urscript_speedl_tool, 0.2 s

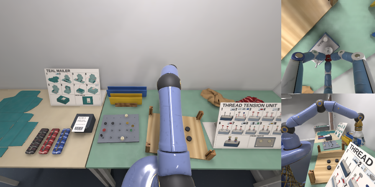R 197 692 673, 1 100 -1, -21 1 98, 16, tips 0 -16 132, 14 8 132, -14 8 132. Base. Camera 789, 0 69 72, 100 0 0

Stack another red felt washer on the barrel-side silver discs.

speedl(in_tool([-0.006, 0.005, 0.016, 0.00, 0.00, 0.00]), a=5)
rq_move(254)
set_thumb([0.000, 0.000, 0.000])
set_index([0.000, 0.000, 0.000])
set_middle([0.000, 0.000, 0.000])
set_base([0.000, 0.000, 0.00])
